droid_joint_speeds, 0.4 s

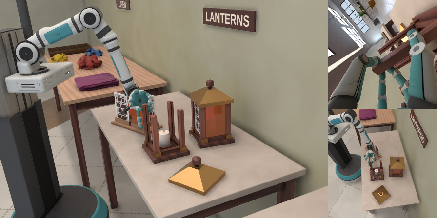R joints -13 61 103 73 -81 -105, 657 -101 206, 53 -85 -7, 85 53 1, 23, tips 0 -21 148, 90 -29 145, 11 15 147, -12 15 147, -89 -29 145. Torso joints 756. Base. Camera 1069 -1438 730, -22 91 -36, 98 21 -7

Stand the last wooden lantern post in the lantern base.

[0.00, 0.00, 0.00, 0.00, 0.00, 0.00, 0.71, 0.000, -0.034, -0.003, 0.032, -0.010, -0.019, 0.019, 0.027, 0.000, -0.015, 0.026, 0.000, -0.032, -0.010, -0.019, 0.001, 0.000, 0.000, 0.000]
